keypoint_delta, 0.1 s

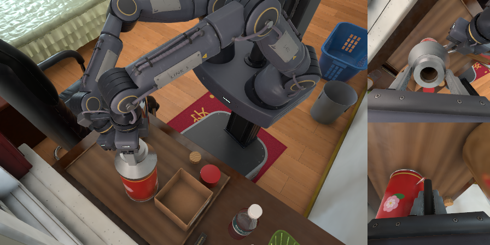R -136 778 420, 50 85 -17, 32 0 95, 17. L -103 606 333, 0 100 0, -5 0 100, 72. Base. Camera 889, 4 82 57, 100 -5 0

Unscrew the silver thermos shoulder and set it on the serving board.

R500500500503500510497500491 L500500500513500500486500501 B500500500
